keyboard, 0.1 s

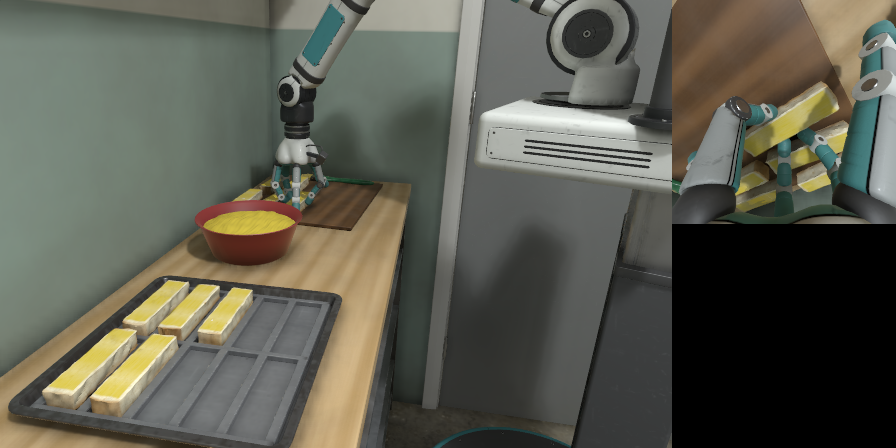R -85 348 1133, 1 100 0, -96 1 27, 35, tips 0 -26 146, 109 -35 133, 15 21 146, -15 21 146, -110 -36 132. Base. Camera 1205, 1 34 94, 100 -2 0

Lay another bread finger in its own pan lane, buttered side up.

> r19 s1 x15 index -2 1 2 little 1 1 1
